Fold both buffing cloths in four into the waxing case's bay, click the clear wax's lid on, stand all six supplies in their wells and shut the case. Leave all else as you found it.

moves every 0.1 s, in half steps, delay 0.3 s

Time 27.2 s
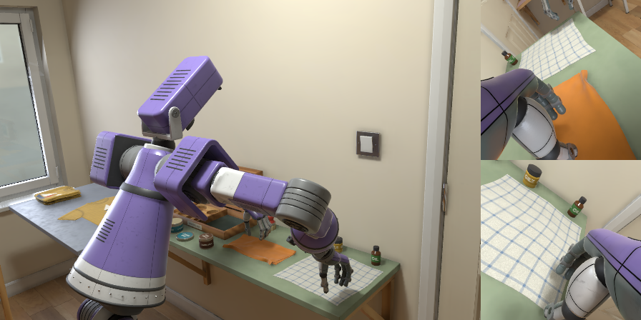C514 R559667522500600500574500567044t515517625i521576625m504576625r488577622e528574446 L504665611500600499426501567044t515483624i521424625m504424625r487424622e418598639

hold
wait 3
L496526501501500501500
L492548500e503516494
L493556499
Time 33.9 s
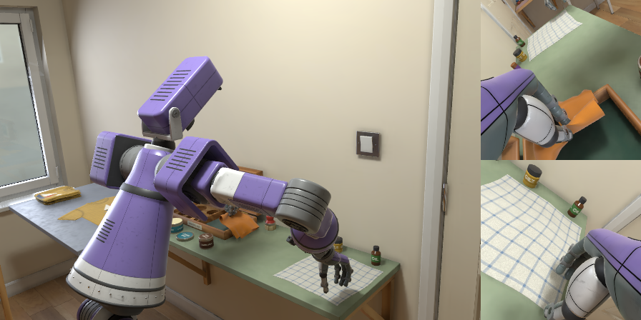C514 R559667522500600500574500567044t515517625i521576625m504576625r488577622e528574446 L475661662500600499428501569000t516462625i521447626m504446626r487453622e402595642

L461532538
L470532529
L476532524
L486520514
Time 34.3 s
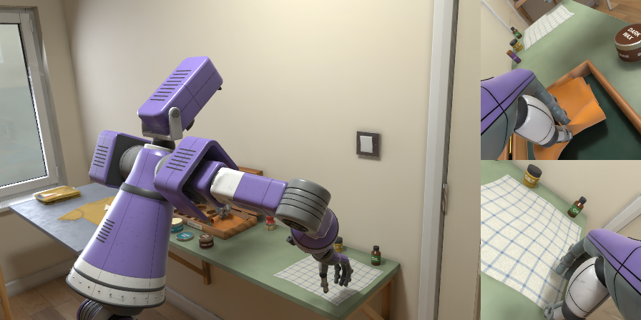C514 R559667522500600500574500567044t515517625i521576625m504576625r488577622e528574446 L465667671500600499427501569000t516462625i521447626m504446626r487453622e402597641

hold
hold
hold
Lt500489496i499506498m500502498r500497501
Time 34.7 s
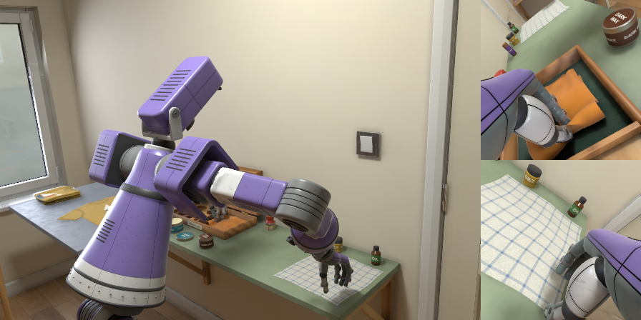C514 R559667522500600500574500567044t515517625i521576625m504576625r488577622e528574446 L462672675500600500427500569000t516462625i521447626m504446626r487453622e404600640

Lt500503498i500493500m500491499r500488501
Lt499517500i500482501m500482500r499478502
Lt499521500i500480500m500480500r500479500
Lt499518500i500483499r501487499
Lt500508499r501491498
Lr500494499
